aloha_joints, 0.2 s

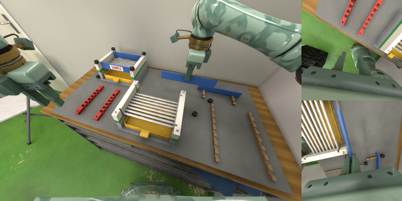R joints 107 33 -80 93 141 -129 35, 533 -157 195, 1 0 -100, 95 -31 1, 5. L joints 139 71 -105 129 153 -121 99, 375 300 220, 1 0 -100, -2 -100 0, 36. Torso joints 247. Base. Head 0 50. Camera 183 0 456, 64 0 -77, 0 -100 0
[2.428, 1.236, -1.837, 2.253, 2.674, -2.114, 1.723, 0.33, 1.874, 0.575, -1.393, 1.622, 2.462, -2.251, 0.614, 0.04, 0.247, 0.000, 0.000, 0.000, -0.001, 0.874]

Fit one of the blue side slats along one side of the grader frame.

[2.428, 1.238, -1.837, 2.254, 2.674, -2.113, 1.723, 0.33, 1.927, 0.447, -1.423, 1.571, 2.489, -2.223, 0.680, 0.00, 0.247, 0.000, 0.000, 0.000, -0.002, 0.874]
